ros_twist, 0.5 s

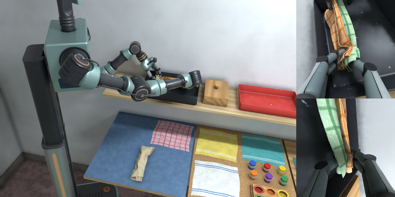R 694 96 1166, 19 79 -58, 32 50 80, 0, tips 0 -8 146, 12 9 148, -12 8 148. L 528 182 1160, 56 -26 -79, -66 -71 -24, 0, tips 0 8 146, 12 -8 148, -12 -9 147. Base. Camera 148 -1186 1975, 19 80 -56, 98 -21 2

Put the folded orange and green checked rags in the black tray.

right_twist: {linear: {x: -0.001, y: -0.004, z: -0.011}, angular: {x: 0.02, y: -0.01, z: 0.00}}
right_gripper: {position: 0.000}
right_thumb: {thumb_x: 0.000, thumb_y: 0.000, thumb_z: 0.000}
right_index: {index_x: 0.000, index_y: 0.000, index_z: 0.000}
right_middle: {middle_x: 0.000, middle_y: 0.000, middle_z: 0.000}
left_twist: {linear: {x: -0.004, y: -0.009, z: -0.011}, angular: {x: 0.01, y: -0.01, z: 0.00}}
left_gripper: {position: 0.000}
left_thumb: {thumb_x: 0.000, thumb_y: 0.000, thumb_z: 0.000}
left_index: {index_x: 0.000, index_y: 0.000, index_z: 0.000}
left_middle: {middle_x: 0.000, middle_y: 0.000, middle_z: 0.000}
cmd_vel: {linear: {x: 0.000, y: 0.000}, angular: {z: 0.000}}
